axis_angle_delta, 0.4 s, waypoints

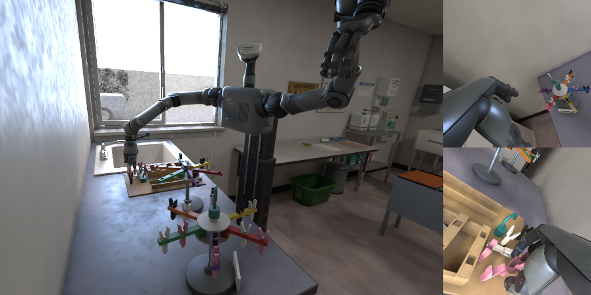R 586 -324 69, 0 0 -100, 50 86 0, 19, tips 17 21 124, 26 71 125, 6 44 75, -13 40 67. L 441 606 580, 0 0 -100, -100 0 0, 96, tips 17 13 122, 29 -106 123, 6 -107 125, -18 -107 121. Base. Camera 1023 818 535, -67 -69 -28, -73 68 6

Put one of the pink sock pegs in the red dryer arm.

right position: 0.0 0.0 -0.1; rotation: -0.03 -0.14 0.99 0.6; gripper: 1.1; thumb: 0.0 0.6 0.0; index: -0.1 -0.6 0.0; middle: 0.0 0.0 0.0; ring: 0.0 0.0 -0.1
left position: 0.0 0.0 -0.1
